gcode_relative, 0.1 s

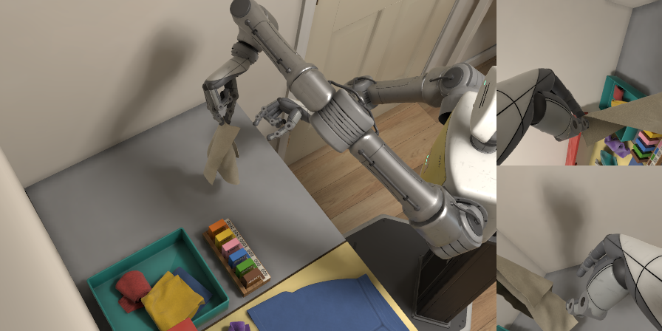R 583 -10 187, 57 76 -31, 80 -60 0, 25, tips 14 22 134, 17 79 136, 7 47 80, -11 43 71. L 664 115 361, -34 62 -71, -82 -57 -10, 0, tips 18 -45 133, 18 -59 134, 7 -49 67, -11 -46 60. Base. Camera 452 919 1504, 9 -52 -85, -96 -26 6

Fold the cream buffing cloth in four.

T1 G91 G1 X2.7 Y7.1 Z2.0 A0.4 B-0.4 C-1.3 S24.8
